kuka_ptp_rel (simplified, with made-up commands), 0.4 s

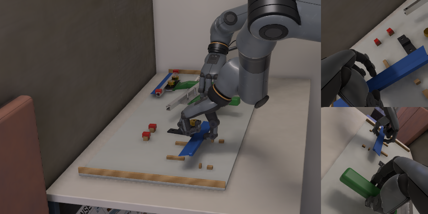R joints 68 73 -76 95 124 -53 -58, 573 -216 69, -1 1 -100, 16 99 0, 21, tips 17 27 123, 25 65 125, 6 65 125, -14 65 121. L joints 102 48 -123 116 39 -51 118, 568 55 48, 2 0 -100, -100 -3 -2, 15, tips 17 -24 107, 26 -67 109, 6 -44 65, -13 -41 58. Torso joints 631. Camera 238 1329 650, 30 -88 -36, -95 -30 -5

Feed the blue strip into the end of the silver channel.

R: PTP_REL {A1 0.03, A2 0.22, A3 -0.01, A4 0.34, A5 -0.04, A6 0.10, A7 0.13}
R: GRIP(6.2)
R: SET_ring({ring_x 0.0, ring_y -1.5, ring_z -1.1})
L: PTP_REL {A1 -1.32, A2 -9.49, A3 1.16, A4 -19.35, A5 5.85, A6 6.79, A7 -5.19}
L: GRIP(11.2)
